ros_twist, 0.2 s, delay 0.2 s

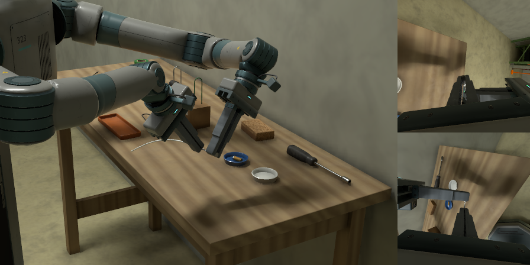R 576 -44 134, 30 54 -78, -38 -69 -62, 2. L 624 -58 132, -29 -53 -80, -38 -70 61, 11. Camera 921 -1281 708, -24 89 -39, 96 27 2

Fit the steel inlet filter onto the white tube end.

right_twist: {linear: {x: 0.000, y: 0.000, z: 0.000}, angular: {x: 0.00, y: 0.00, z: 0.00}}
right_gripper: {position: 0.000}
left_twist: {linear: {x: -0.021, y: 0.008, z: -0.005}, angular: {x: 0.04, y: 0.03, z: -0.03}}
left_gripper: {position: 0.000}
